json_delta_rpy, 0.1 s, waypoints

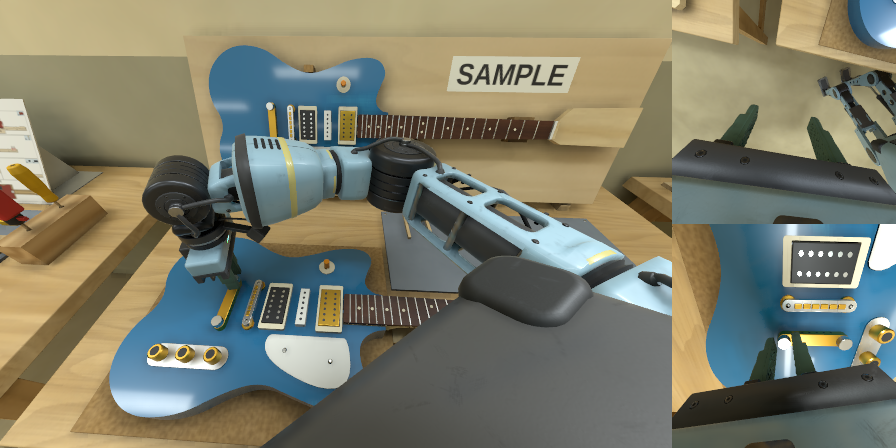R 496 2 918, 0 0 -100, -94 35 0, 22. L 354 400 1031, 0 0 -100, -59 -81 0, 70. Base. Head -32 45. Camera 187 -43 1303, 60 -37 -71, -53 -85 0

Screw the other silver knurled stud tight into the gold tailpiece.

{"right": {"position": {"x": -0.1, "y": 0.3, "z": -0.5}, "rotation": {"roll": 0.4, "pitch": 0.2, "yaw": 42.5}, "grip": 0.00}, "left": {"position": {"x": 0.2, "y": 0.1, "z": 0.1}}, "base": {"forward": -0.3, "left": 0.3, "turn_left": 0.0}, "head": {"pan": 0.2, "tilt": 0.0}}
